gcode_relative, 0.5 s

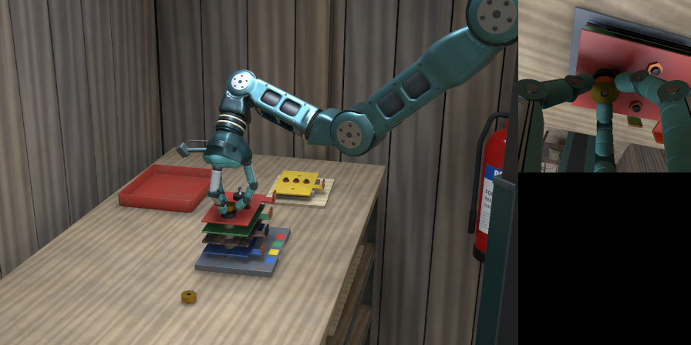R 390 -403 983, 0 0 -100, -85 -53 0, 25, tips 0 -21 151, 18 10 151, -18 10 151. Base. Camera 1003 840 1555, -45 -82 -34, -87 49 0

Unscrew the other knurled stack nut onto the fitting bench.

G91 G1 X0.6 Y-0.1 Z0.0 A-0.2 B0.1 C-49.7 S25.4
M100 (thumb) 0.0 -1.5 0.5
M100 (index) 2.0 1.0 0.5
M100 (middle) -2.0 1.0 0.5
